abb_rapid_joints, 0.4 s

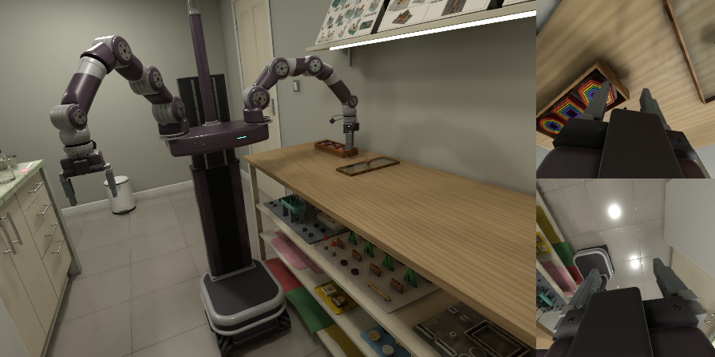R joints 38 42 2 90 0 46 -38, 426 -469 189, 0 0 -100, 0 -100 0, 94. L joints 86 45 33 61 0 41 -42, 98 665 69, 0 0 -100, 69 -73 0, 56. Torso joints 793. Base. Camera 1365 -305 478, -88 34 -33, 40 91 -10
T_ROB_R: MoveAbsJ [37.6,41.7,2.4,89.5,0.0,46.4,-37.6], vmax, fine, tool0;
T_ROB_R: g_MoveTo 94.0;
T_ROB_L: MoveAbsJ [85.6,45.1,33.4,60.9,0.3,40.8,-42.3], vmax, fine, tool0;
T_ROB_L: g_MoveTo 56.5;
Set_torso [792.9];
Set_base [0.0,0.0,0.0];

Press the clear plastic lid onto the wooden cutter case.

T_ROB_L: MoveAbsJ [76.9,44.9,33.4,61.2,0.4,40.7,-51.2], vmax, fine, tool0;
